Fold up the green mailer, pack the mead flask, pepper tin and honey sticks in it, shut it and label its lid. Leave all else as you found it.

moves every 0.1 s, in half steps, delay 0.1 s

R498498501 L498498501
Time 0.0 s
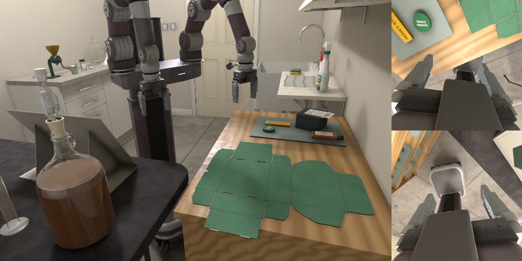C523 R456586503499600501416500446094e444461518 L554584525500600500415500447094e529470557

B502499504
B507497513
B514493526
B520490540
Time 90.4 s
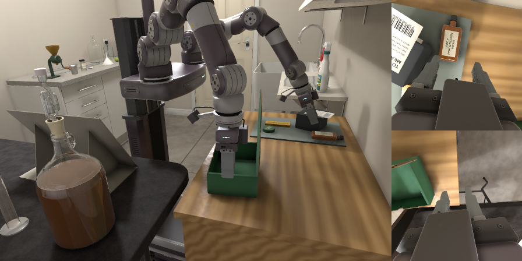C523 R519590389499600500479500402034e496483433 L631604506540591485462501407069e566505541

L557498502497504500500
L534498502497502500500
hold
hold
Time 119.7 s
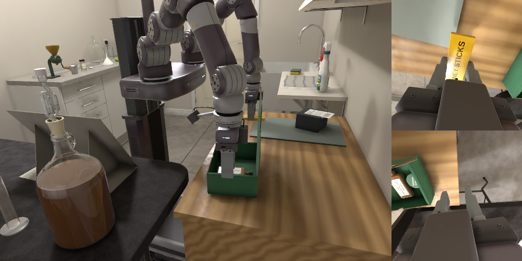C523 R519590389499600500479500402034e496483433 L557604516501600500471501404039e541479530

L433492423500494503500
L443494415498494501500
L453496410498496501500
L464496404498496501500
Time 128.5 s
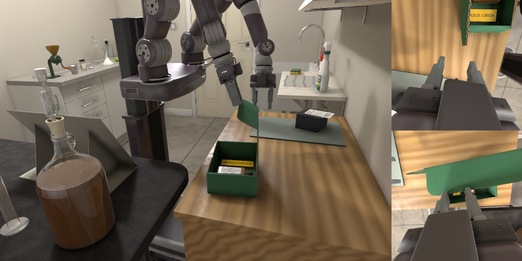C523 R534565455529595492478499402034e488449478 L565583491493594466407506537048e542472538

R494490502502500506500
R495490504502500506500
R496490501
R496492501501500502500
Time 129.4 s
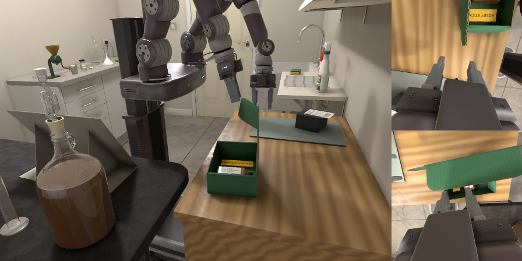C523 R533563454525597494477500403032e487449478 L565583491493594466407506537048e542472538

R470522425510532500500 L496498498500500500460
R464530407513540500500 L496500498500500500485
R459532400514544502500
R456532400512544503500 L497498500
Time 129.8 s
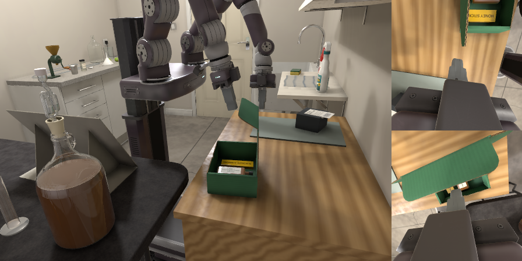C523 R526568437524597497454509412000e488454464 L565584490492594466407506537000e542472538

R459532400511544501500 L496498501
R459530400511544501500 L496498501
R459530400511546501500 L497498500
R465530401511546501500 L497498500
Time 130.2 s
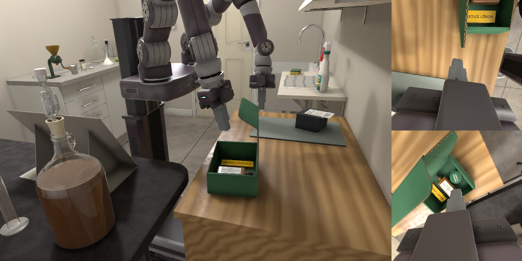C523 R518575415522598500427516433000e486462447 L564583490492594466407506537000e541472538

R482528408513548500500
R508524418514550502500 L497498500
R546518442514552502500
R579512465513550500500 L498498501
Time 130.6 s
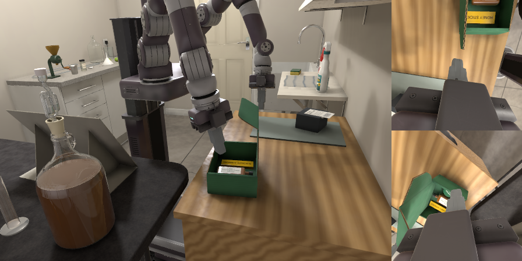C523 R517582396521598504408521466000e488474436 L564583489493594467407506537000e541472537

R592504482512544499500 L497498502
R587500491510536500500
R569500498507528500500 L496498501
R550500499504520499500
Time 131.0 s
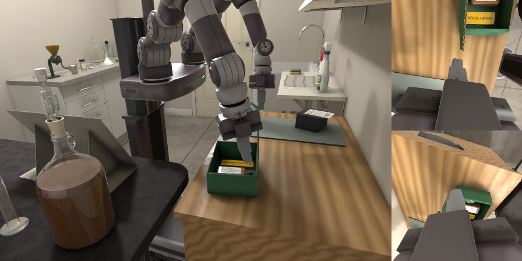C523 R535583391521598506402522497000e497482434 L563583489492594466407506537000e541472537

R528498501502510499500
hold
hold
R500496503
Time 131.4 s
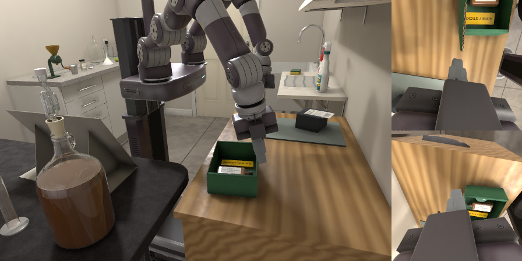C523 R540584391522597506402522504000e499484434 L563583489492594467407506537000e541472537

hold
hold
R500496503
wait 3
R500496513500502500500 L496500491
R501496522 L491500479
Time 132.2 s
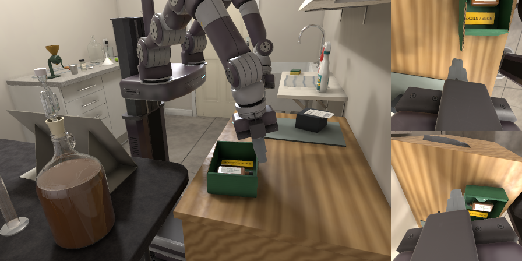C523 R540583391522597506403522504000e499483435 L563583488492594467407506537000e540472537

R499498521 L488498481
R492498519 L487498490
R485498517 L482500496
R479498516 L474500499
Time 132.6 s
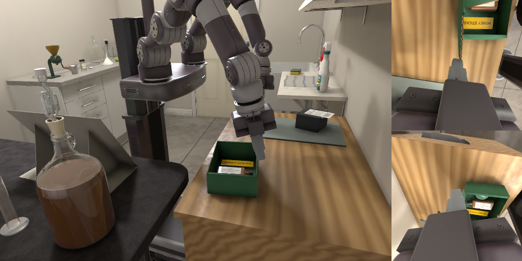C523 R540583395522597505403522504000e499480437 L561583485492594467407506537000e539473535

R473500518 L470500500
R470500520 L466498498
R468500530 L460498493
R466498538 L456498486
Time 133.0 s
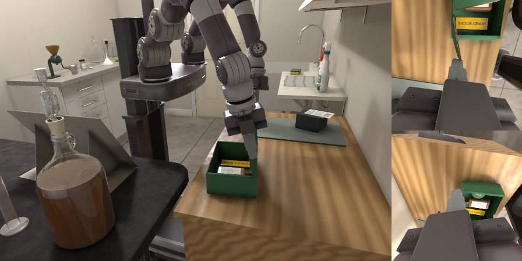C523 R534583398522597504403522504000e496477438 L554584485493594467407506537000e535471534

R470498546 L457498477
R477500548 L461498472
R485500552 L464498467
R492500552 L471498462
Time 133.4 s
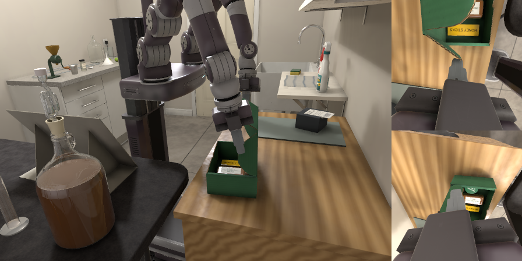C523 R528584408522597505403522504000e494471441 L544584478493594467407506537000e530472530

R501498550 L480498460500500500500
R505498546 L485498461
R504498532 L492498473
R503498513 L498498491497502500500
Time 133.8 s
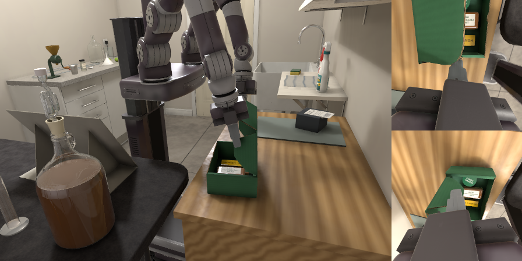C523 R528584416522597505403522504000e495469445 L541584470493594467407506537000e527474526

R500496480500496500500 L509496521499504498500
R501496452499490498500 L522496546498508497500
R514498446496486498500 L538498546498514494500
R532498456494482499500 L550498532498518494500
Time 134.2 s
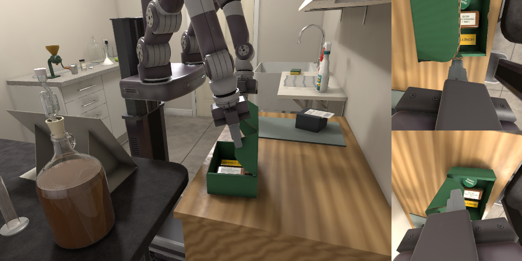C523 R530583409522597506403523498000e495472442 L546584476493594466410509543000e530472529

R541496474497482502500 L551500514499518496500
R540496490499486506500 L542500498499514496500
R523496497498492504500 L522498496
R507496502 L506498501500502497500
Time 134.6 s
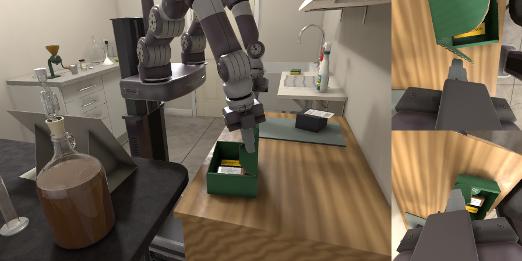C523 R537583404519598507403520488000e499476440 L555584477492594467415511552000e535474531

hold
hold
hold
L500498503
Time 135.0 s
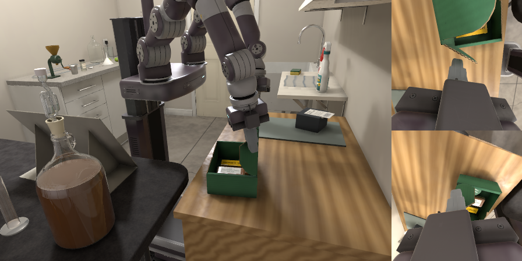C523 R537583405519598506403520487000e500476441 L555584477493594467415512552000e535474531

hold
hold
hold
R497498502500500500540 L498496504500500500540
R498498501500500500540 L500498503500500500540
